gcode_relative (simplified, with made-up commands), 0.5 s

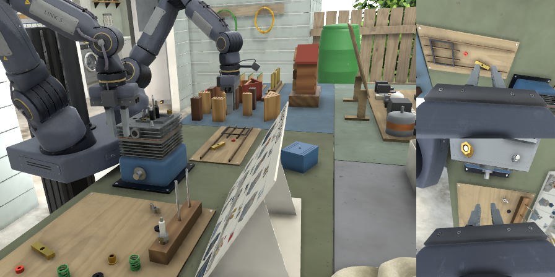R 333 -194 196, 0 0 -100, 93 37 0, 23. L 446 242 154, 0 0 -100, 22 -98 0, 26. Base. Camera 926 -806 462, -45 82 -34, 88 47 -5

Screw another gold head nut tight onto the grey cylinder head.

T1 G91 G1 X50.8 Y-80.4 Z-41.0 A0.3 B0.2 C19.4 S22.7
